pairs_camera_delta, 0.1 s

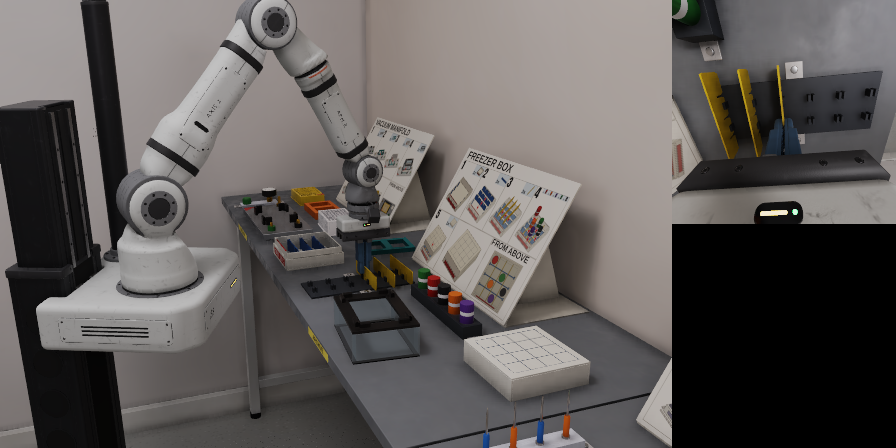R 62 98 1525, 2 96 28, -95 11 -29, 2. Base. Camera 1410, -3 -96 -28

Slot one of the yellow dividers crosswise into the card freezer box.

position x=+0 y=+0 z=+0 grip=-2
